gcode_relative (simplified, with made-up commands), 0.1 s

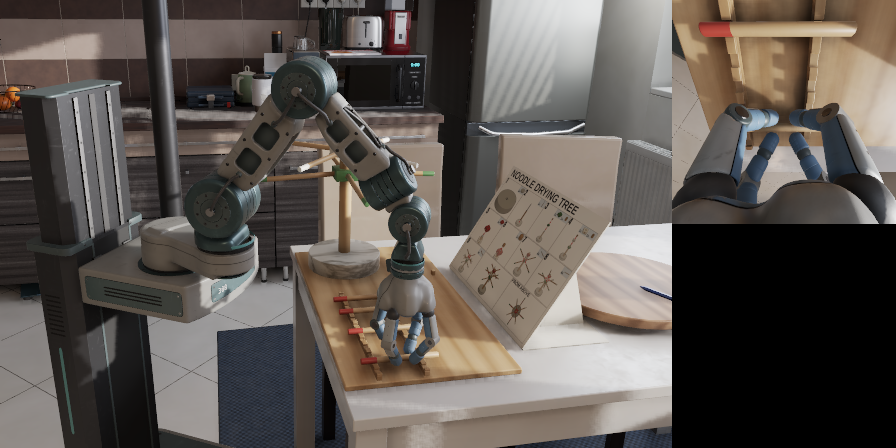R 541 -8 791, 0 0 -100, 98 -22 0, 28, tips 0 -23 158, 23 0 157, 0 23 158, -23 0 157. Base. Camera 816 -1086 1439, -34 88 -34, 93 36 1

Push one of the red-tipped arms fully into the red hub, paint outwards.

G91 G1 X-0.2 Y-0.3 Z-1.0 A0.0 B0.0 C0.0 S28.0
